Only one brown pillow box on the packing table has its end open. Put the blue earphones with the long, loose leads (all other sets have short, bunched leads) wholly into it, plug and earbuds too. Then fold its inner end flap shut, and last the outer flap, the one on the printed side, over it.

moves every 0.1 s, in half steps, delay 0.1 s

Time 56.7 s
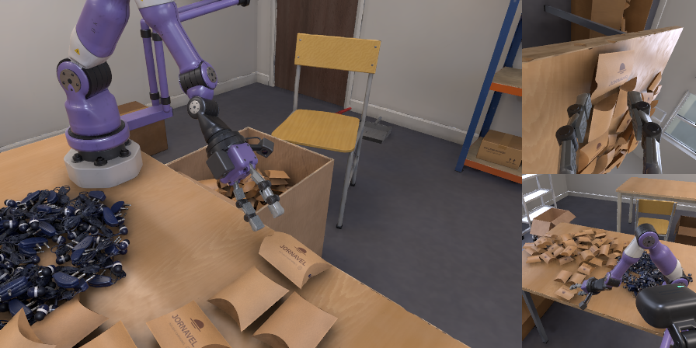C532 R504589366548568444561429466039

R526500473553520520500
R526510468549522522503
R520512473540520519500
R514508482527514513500
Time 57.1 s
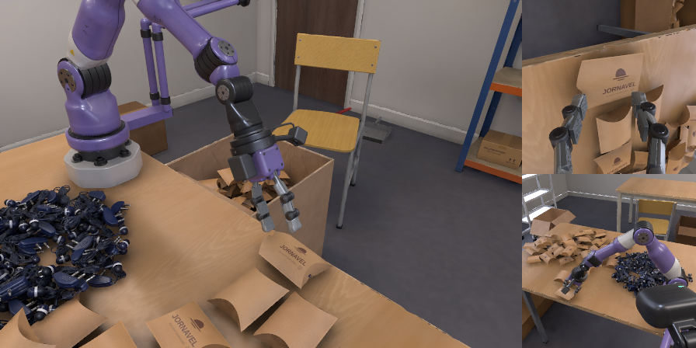C532 R510590360529590468562457435047

R507504491514508508500
hold
hold
R500508500
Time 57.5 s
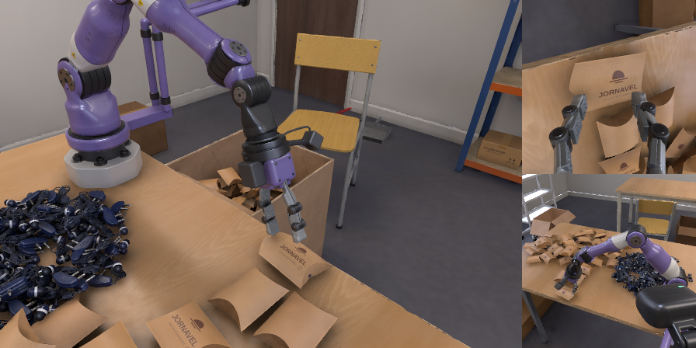C532 R511590359525593472561463430047

R500514500
R497518499
R497520499
R500520500
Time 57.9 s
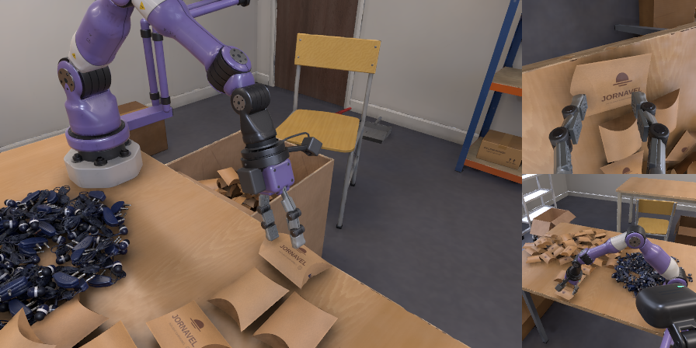C532 R510594359525593472561463430047

R500518500
R500512500
R500508500500500500497
hold
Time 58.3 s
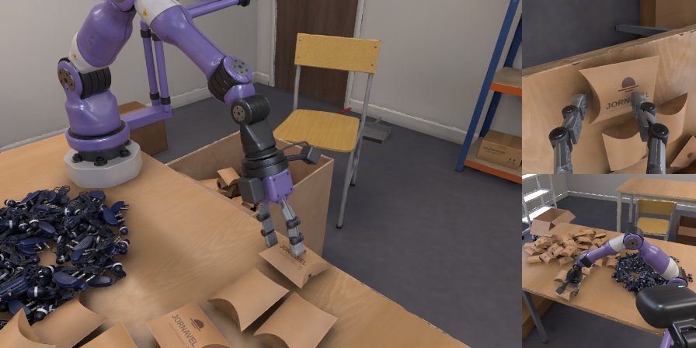C532 R510597359525593472561463430047

R502500499500500500490
R503498497
R503498497500500500487
hold
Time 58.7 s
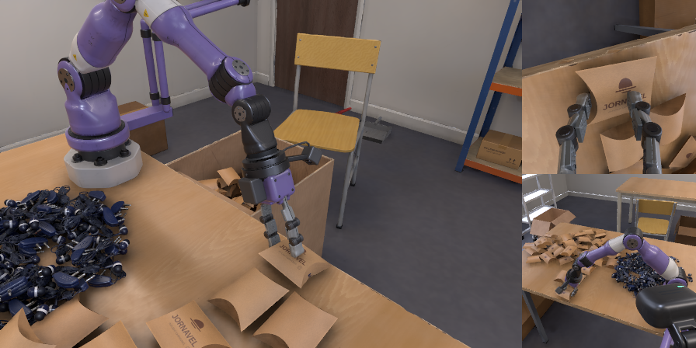C532 R511596358525593472561462430037

R500500500
hold
R500502500500500500496
hold
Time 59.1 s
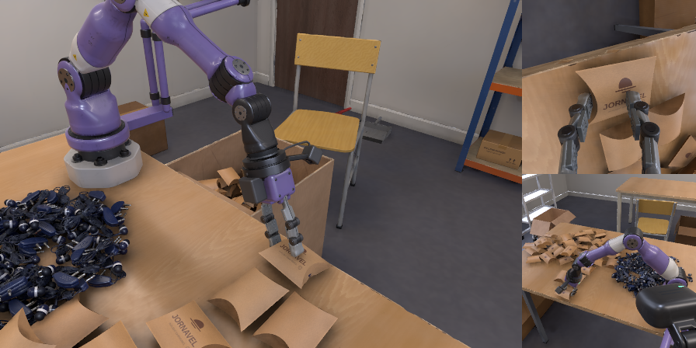C532 R511596358525593472561462430036

hold
R498496501501500502510
R497488503500500500518
R492474512493500494500
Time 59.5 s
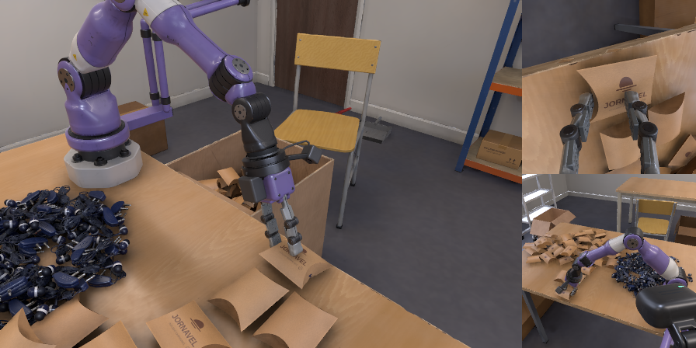C532 R511595359525593472561462430032

R483460522487500488533
R474448532479500480500
R468440538472500477539
R465436542468500474500
